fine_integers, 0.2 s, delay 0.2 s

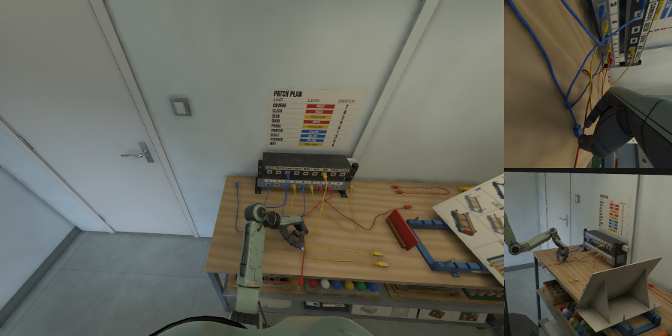R 220 -452 34, -70 0 -72, 1 -100 0, 5, tips 20 39 148, 21 75 149, 8 52 89, -13 48 80. Base. Head -43 41. Camera 92 -57 782, 55 -51 -66, -68 -74 0
22022,-45219,3419,29114,134,-11785,543,1969,3882,14802,2094,7461,14939,787,5209,8899,-1349,4817,7963,0,0,0,-7439,7221

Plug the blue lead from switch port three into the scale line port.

21829,-45295,1762,29073,230,-11773,1013,1965,3577,14904,2079,7638,15032,787,5291,8921,-1301,4819,7967,19,0,5,-7424,7222
